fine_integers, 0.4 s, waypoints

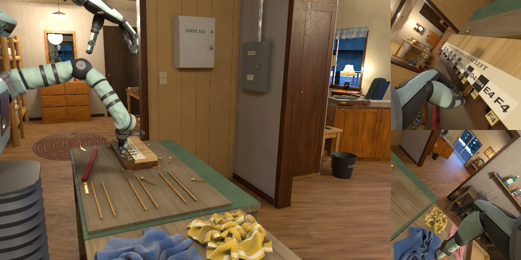R 379 -413 520, 0 0 -100, 100 0 0, 81, tips 13 -10 103, 18 89 104, 3 90 105. L 505 230 59, -9 0 -100, -1 -100 0, 1, tips 14 -29 105, 13 -50 106, 5 -37 57. Base. Camera 258 -1178 506, 39 89 -23, 92 -40 1
37906,-41310,52001,-22197,-22170,-9,8060,1262,-1034,10330,1784,8898,10428,339,8962,10528,50461,22952,5917,31358,-231,-1446,143,1356,-2931,10503,1333,-5002,10580,542,-3665,5724,0,0,0

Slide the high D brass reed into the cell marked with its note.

37915,-41299,52045,-22195,-22167,5,8060,1258,-1031,10331,1785,8896,10429,337,8960,10529,51521,22954,6002,31428,-233,-1317,0,1318,-3502,10336,1408,-4446,10424,535,-3660,5751,4,20,3
